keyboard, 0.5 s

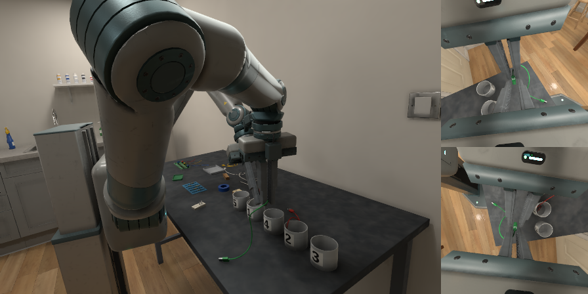R 98 273 540, -2 100 7, 98 0 21, 10. L 92 287 570, 14 79 -60, -98 0 -22, 20. Base. Camera 488, -2 23 97, 100 8 0

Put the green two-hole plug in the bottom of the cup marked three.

R> d5 f2 x10 L> a2 r7 w21
